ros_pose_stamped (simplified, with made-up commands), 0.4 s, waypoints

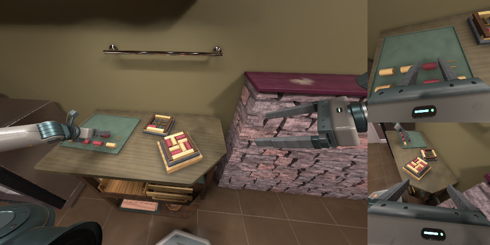R 475 -166 1098, 35 68 -65, 92 -39 8, 128. L 514 608 850, 70 6 -71, 8 -100 0, 62. Base. Camera 135 21 1368, 73 18 -66, 24 -97 0
right_pose: {position: {x: 0.4750, y: -0.1664, z: 1.0976}, orientation: {x: -0.748, y: -0.514, z: -0.369, w: 0.201}}
right_gripper: {position: 0.1280}
left_pose: {position: {x: 0.5135, y: 0.6082, z: 0.8499}, orientation: {x: -0.923, y: -0.037, z: -0.382, w: 0.016}}
left_gripper: {position: 0.0617}
base: {forward: 0.0000, left: 0.0000, turn_left: 0.000}

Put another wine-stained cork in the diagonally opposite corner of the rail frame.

right_pose: {position: {x: 0.4750, y: -0.1663, z: 1.0976}, orientation: {x: -0.748, y: -0.514, z: -0.369, w: 0.201}}
left_pose: {position: {x: 0.5135, y: 0.6087, z: 0.8416}, orientation: {x: -0.923, y: -0.039, z: -0.383, w: 0.017}}
